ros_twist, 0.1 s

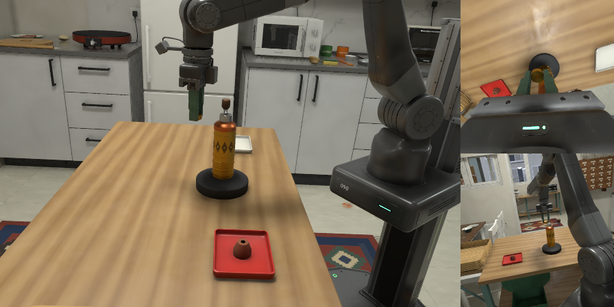R 565 -244 196, 0 0 -100, -75 -66 0, 25. Camera 991 470 452, -55 -74 -39, -81 58 6

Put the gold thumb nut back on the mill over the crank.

twist: {linear: {x: -0.134, y: 0.076, z: 0.138}, angular: {x: 0.05, y: -0.08, z: 0.40}}
gripper: {position: 0.000}
